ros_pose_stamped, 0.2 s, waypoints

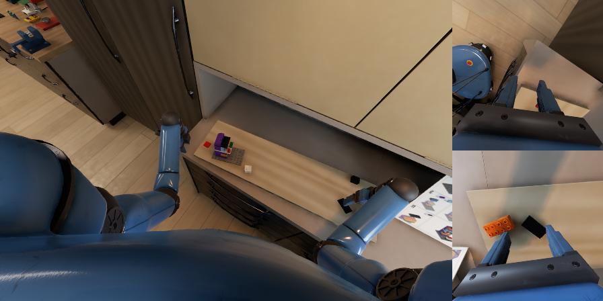R 404 -479 824, 0 1 -100, 14 99 1, 73. L 517 332 823, 8 -2 -100, 100 0 8, 41. Base. Camera 96 16 1596, 50 12 -86, 23 -97 0
right_pose: {position: {x: 0.4036, y: -0.4790, z: 0.8237}, orientation: {x: 0.068, y: 0.998, z: 0.005, w: 0.002}}
right_gripper: {position: 0.0733}
left_pose: {position: {x: 0.5174, y: 0.3324, z: 0.8232}, orientation: {x: 0.708, y: 0.706, z: 0.021, w: 0.035}}
left_gripper: {position: 0.0413}
base: {forward: 0.0000, left: 0.0000, turn_left: 0.000}

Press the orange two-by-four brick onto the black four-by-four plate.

right_pose: {position: {x: 0.3866, y: -0.5231, z: 0.8164}, orientation: {x: 0.015, y: 1.000, z: 0.000, w: -0.001}}
left_pose: {position: {x: 0.5176, y: 0.3325, z: 0.8230}, orientation: {x: 0.708, y: 0.705, z: 0.021, w: 0.034}}
base: {forward: 0.0001, left: -0.0001, turn_left: 0.000}
